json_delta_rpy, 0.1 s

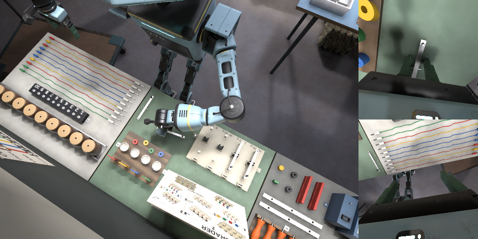R 362 -338 381, 0 0 -100, 0 -100 0, 110. L 466 192 15, 0 0 -100, -99 -16 0, 31. Base. Camera 682 399 1107, -27 -15 -95, -48 88 0

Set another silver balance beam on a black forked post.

{"left": {"position": {"x": 0.1, "y": -0.1, "z": -1.3}, "rotation": {"roll": -0.4, "pitch": -0.2, "yaw": 0.0}, "grip": 0.00}}
